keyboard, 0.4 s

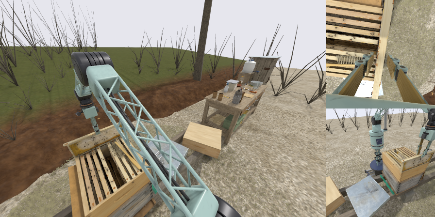R -578 627 737, 0 100 -1, -65 1 76, 46. Base. Camera 1736, 0 49 87, 100 0 0

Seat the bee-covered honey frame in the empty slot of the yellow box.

> f20
